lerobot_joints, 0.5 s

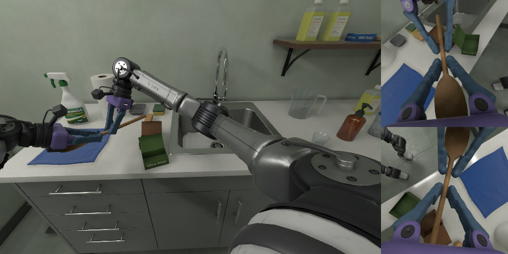R joints 74 29 -46 60 -93 100 -63, 626 -223 1056, 0 50 -86, 100 0 0, 9. L joints 71 -13 -39 36 -95 68 -61, 626 -172 1053, 0 -87 -49, -100 0 0, 9. Torso joints 260. Camera 101 -66 1370, 57 -62 -54, -73 -68 0
{"right_j1.pos": 73.7, "right_j2.pos": 29.5, "right_j3.pos": -46.0, "right_j4.pos": 60.5, "right_j5.pos": -93.2, "right_j6.pos": 99.9, "right_j7.pos": -63.0, "right_grip.pos": 9, "left_j1.pos": 70.8, "left_j2.pos": -12.7, "left_j3.pos": -38.8, "left_j4.pos": 36.3, "left_j5.pos": -95.2, "left_j6.pos": 68.4, "left_j7.pos": -61.4, "left_grip.pos": 9, "t1.pos": 260.1}

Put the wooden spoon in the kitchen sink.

{"right_j1.pos": 73.7, "right_j2.pos": 29.5, "right_j3.pos": -46.0, "right_j4.pos": 60.5, "right_j5.pos": -93.2, "right_j6.pos": 99.8, "right_j7.pos": -63.0, "right_grip.pos": 0, "left_j1.pos": 70.8, "left_j2.pos": -12.7, "left_j3.pos": -38.8, "left_j4.pos": 36.3, "left_j5.pos": -95.2, "left_j6.pos": 68.4, "left_j7.pos": -61.4, "left_grip.pos": 52, "t1.pos": 260.1}
